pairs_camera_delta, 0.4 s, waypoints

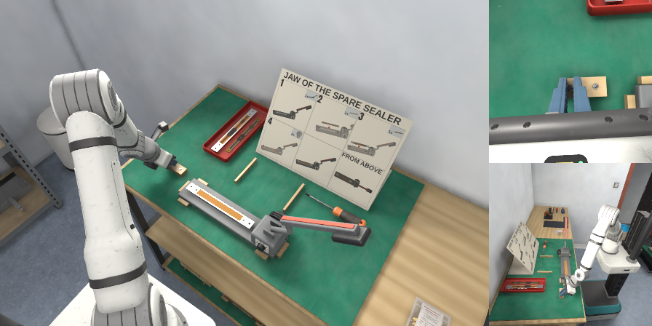R -245 -6 1211, 31 22 92, 82 42 -38, 8. Base. Camera 978, -3 -62 -78

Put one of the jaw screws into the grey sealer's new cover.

position x=+0 y=-2 z=-2 grip=-3
